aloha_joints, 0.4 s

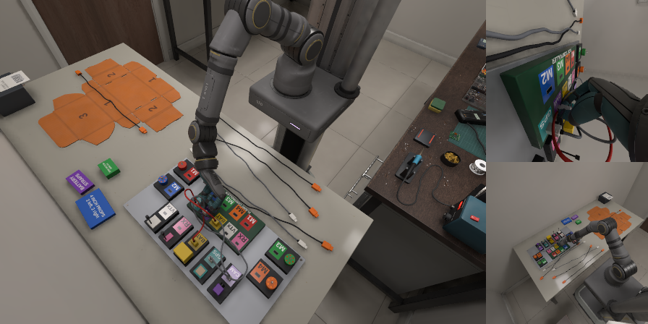R joints 12 50 12 101 -83 -39 -23, 575 105 34, 70 9 -71, -7 100 5, 0, tips 11 32 103, 13 51 106, 5 38 53. Torso joints 578. Base. Camera 747 357 696, -45 -36 -82, -67 74 5
[0.216, 0.871, 0.202, 1.767, -1.442, -0.676, -0.396, 0.00, 0.011, 0.032, 0.103, 0.013, 0.051, 0.106, 0.005, 0.038, 0.053, 0.578, 0.000, 0.000, 0.000]

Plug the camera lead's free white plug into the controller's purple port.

[0.208, 0.862, 0.205, 1.775, -1.430, -0.659, -0.399, 0.00, 0.013, 0.036, 0.102, 0.014, 0.042, 0.103, 0.005, 0.038, 0.057, 0.577, 0.000, 0.000, 0.000]
